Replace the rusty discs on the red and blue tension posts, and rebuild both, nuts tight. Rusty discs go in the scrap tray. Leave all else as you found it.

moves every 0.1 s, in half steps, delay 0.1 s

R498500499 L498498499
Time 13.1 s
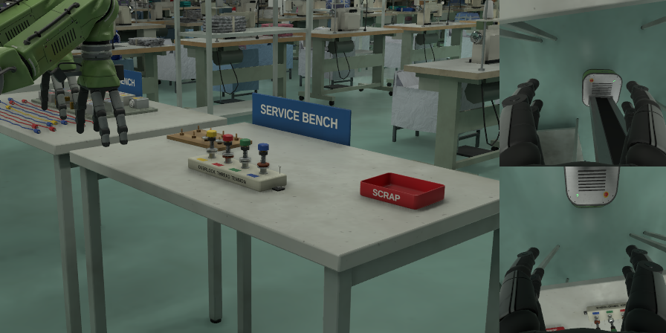C515 R423576599500600500447500585126t518426647i518574647m482574647r482426647e379541542 L385576668500600500553500415126t518574647i518426647m482426647r482574647e328540624

hold
hold
R499498498 L499500498
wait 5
R496500499 L500500500t500499500i500501500m500501500r500499500
R485502506500506500500t500506500i500494500m500494500r500506500 L511502509500506500500t500494500i500506500m500506500r500494500
R469504515500512500500t500512500i500489500m500489500r500511500 L524506520500514500500t500488500i500512500m500512500r500488500
R449508527500518500500t500511500i500489500m500489500r500511500 L534512538500522500500t500489500i500512500m500512500r500488500
R433512536500526500500t500509499i500490499m500490499r500511499 L533518551500530500500t500491500i500511500m500511500r500489500
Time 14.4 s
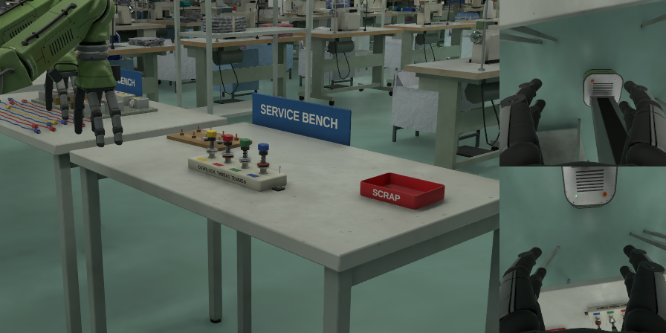C515 R419577601500600500452500588114t518435647i518565647m482565647r482435647e378543542 L389577671500600500547500412114t518565647i518435647m482435647r482565647e333542628

R419514544500530500500t500506500i500489500m500489500r500511500 L513518559501534498500t500494500i500511500m500511500r500489500
R416514547500532500500t500505500i500489500m500489500r500511500 L484516561501538498500t500495500i500511500m500511500r500489500e509512524
R418514542502530501500t500506500i500488500m500488500r500512500 L457516560501538498500t500495500i500511500m500511500r500489500e494504514
R429512535502526501500t500507500i500489500m500489500r500511500e498512507 L442514558502538499500t500493499i500511497m500511497r500489497e487504512
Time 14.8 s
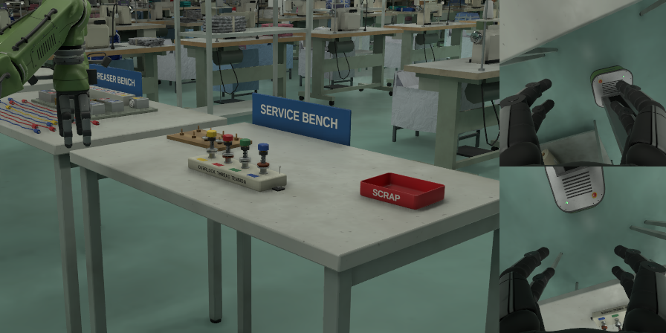C515 R405580609501600499470501595095t518442647i518554647m482554647r482446647e377545543 L391581682500600499527500404094t518557647i518447647m482447647r482553647e337544633

R445508526501520502500t500508500i500489500m500489500r500511500 L429512556502538499500t500492500i500511493m500511493r500489493e482504509
R462504521501518502500t500508500i500488500m500488500r500512500e501498510 L422510555502538499500t500491500i500512487m500512487r500488487e482504509
R480504510501524502500t500508500i500488500m500488500r500512500e500500506 L421512552500536500500t500491498i500512487m500512487r500488487e481502507
R492500502502536499500t500509500i500488500m500488500r500512500e500498500 L428510546501532502500t500491494i500511491m500511491r500489491e483502507
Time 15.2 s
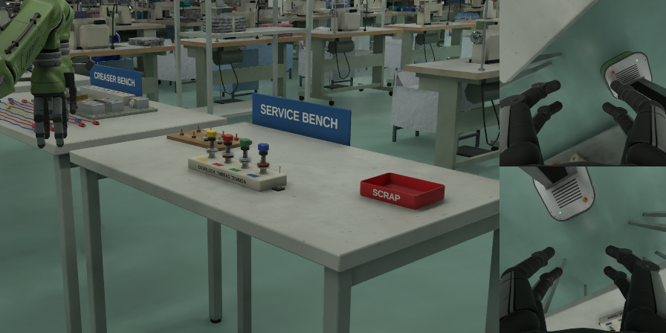C515 R393582616500600499488501599070t518453647i518539647m482539647r482462647e376546546 L375585696501600500496500400066t518547647i518464637m482464637r482536637e333545636

R499500498502554499500t500509500i500488500m500488500r500512500e499500498 L443506533502524501500t500491490i500511495m500511495r500489495e487498506
R499500498502570499500t500511500i500488500m500488500r500512500 L457502523502520501500t500490487i500509498m500509498r500491498
R499498496500578500500t500512500i500489500m500489500r500511500e500502500 L476500509502526499500t500489489
R499498496500580500500t500512500i500494500m500494500r500506500 L492498502502538499500t500491494i500503500m500503500r500497500
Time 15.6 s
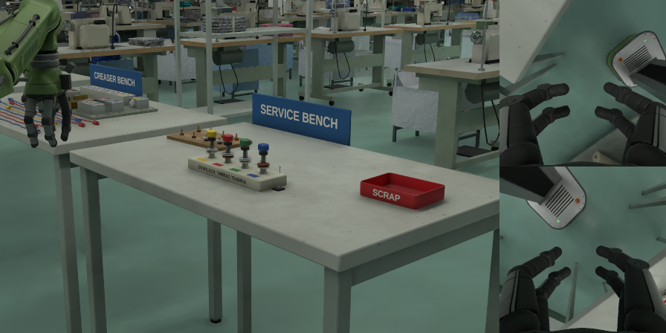C515 R392582616500600500529500596043t518465647i518525647m482525647r482476647e376546546 L364586703500600500478500402041t518533634i518476630m482476630r482524630e331545637

R501500498500580500500t500512500i500496500m500496500r500504500e499498498 L499500498501566502500t500493498e500500500
R501500498500576500500t500504499i500493498m500493498r500507498 L501498498501594502500t500495500
R499498498500564500500t500512496i500479492m500479492r500520492 L499498498500610500500t500496500
R499500496502546499500t500504500i500501500m500501500r500499500 L499498498500612500500t500497500
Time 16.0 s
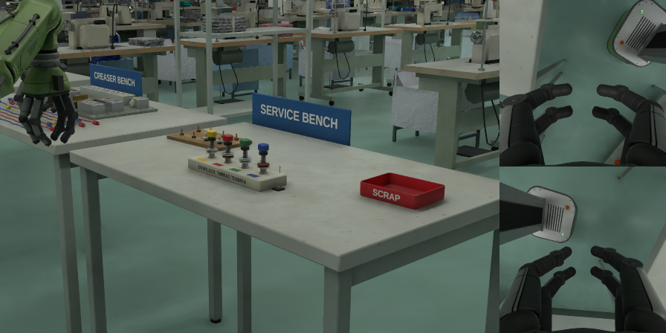C515 R393582616500600499575500566024t518477646i518517646m482517646r482483646e377547546 L364586704500600500432500427030t518524631i518478630m482478630r482522630e331546637

R498498499502524499500t500507499i500494498m500494498r500506498 L498498499500612500500
Rt500498502i500511504m500511504r500489504 L499498496500612500500
Rr500493502 L499498496500612500500
R499500496500500500500 L499498498500612500500
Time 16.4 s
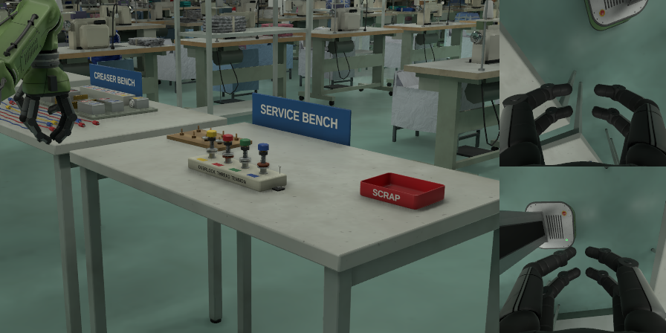C515 R392582616500600500585500553015t518483646i518514645m482514645r482486645e377548546 L364586703500600500400500500028t518522631i518478630m482478630r482522630e332549638

L499500498500612500500
L499498498500612500500
R499498498 L499498496500612500500
L499498496502612499500
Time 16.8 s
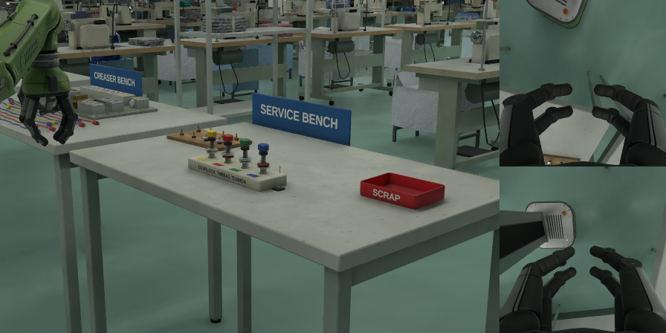C515 R392582616500600500585500553022t518481647i518519647m482519647r482481646e377548546 L364586704500600500424500565028t518522631i518478630m482478630r482522630e332551639

L499500496502612499500
L499498498500612500500
L499498498501612502500
L499498498500608500500
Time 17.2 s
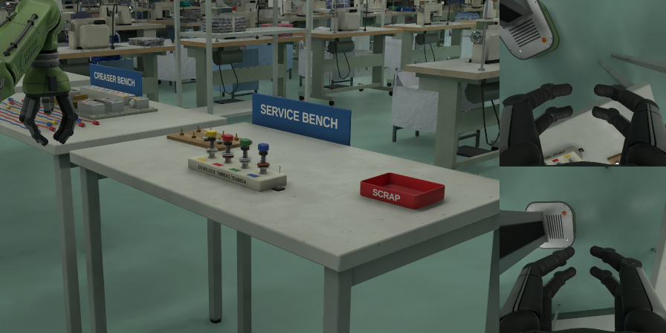C515 R392582616500600500585500553022t518481647i518519647m482519647r482481646e377548546 L364586703500600500495500600028t518522631i518478630m482478630r482522630e332552639

L499498498500582500500
L499498498500554500500
L499498496502526499500
hold
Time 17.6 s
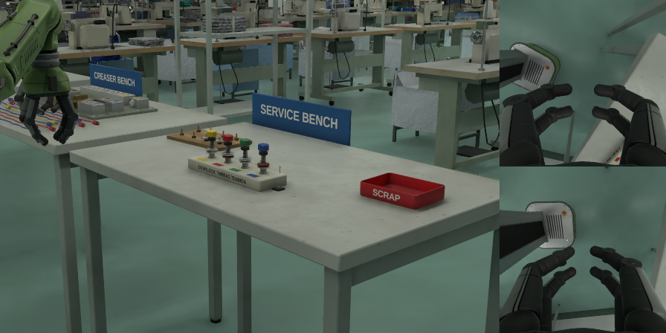C515 R392582616500600500585500553022t518481647i518519647m482519647r482481646e377548546 L364586704500600500555500584028t518522631i518478630m482478630r482522630e332551639

L499498496500500500500
L499498498
hold
hold
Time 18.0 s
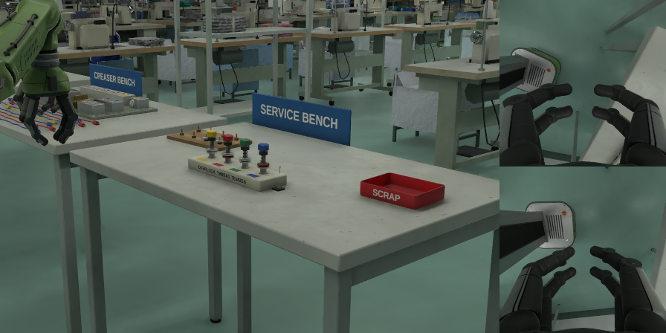C515 R392582616500600500585500553022t518481647i518519647m482519647r482481646e377548546 L364586703500600500556500583028t518522631i518478630m482478630r482522630e332551639

hold
R499498496 L499498496
R498498494
L499496496
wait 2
